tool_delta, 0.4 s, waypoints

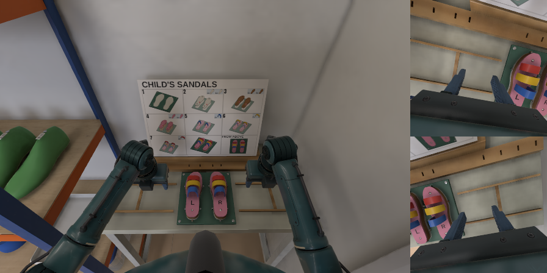R 174 535 349, 0 98 20, 100 0 1, 59. L -167 559 356, 0 98 20, 100 0 1, 58. Base. Head 0 43. Camera 625, 0 68 73, 100 0 0

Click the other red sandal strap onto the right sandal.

done
